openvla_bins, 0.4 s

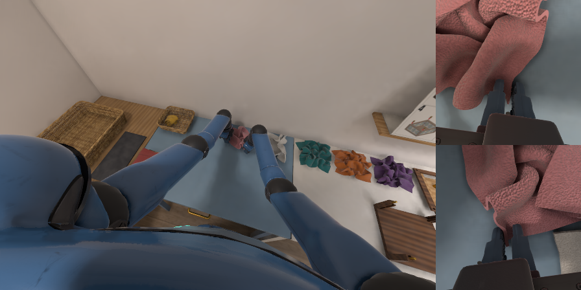R 181 34 957, -7 43 90, 71 -61 34, 13. L 61 -32 1000, 13 52 84, -43 80 -43, 14. Base. Camera 1610, 0 -56 -83

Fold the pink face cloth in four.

131 126 130 128 128 128 18 130 125 130 128 128 128 18 128 128 128
